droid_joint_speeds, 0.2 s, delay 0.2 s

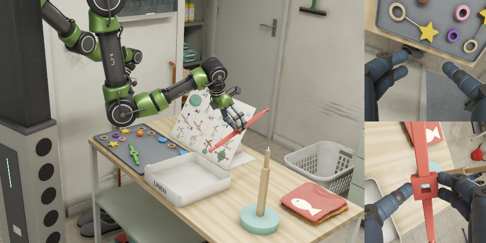R joints 39 0 117 17 -98 74, 428 -527 312, 14 -58 -80, -48 -75 46, 28, tips 0 -23 145, 12 22 146, -12 23 146. L joints 0 39 36 0 -116 0, 600 220 165, 0 0 -100, -100 0 0, 45, tips 0 32 145, 12 -30 146, -12 -30 146. Torso joints 816. Base. Camera -867 -1222 964, 74 54 -40, 60 -80 3

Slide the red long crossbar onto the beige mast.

[0.35, 0.33, -0.22, 0.17, 0.01, 0.93, 0.89, 0.000, 0.000, 0.000, 0.000, 0.000, 0.000, 0.000, 0.000, 0.000, 0.00, 0.00, 0.00, 0.00, 0.00, 0.00, 0.64, 0.000, 0.000, 0.000, 0.000, 0.000, 0.000, 0.000, 0.000, 0.000, 0.000, 0.000, 0.000, 0.00]
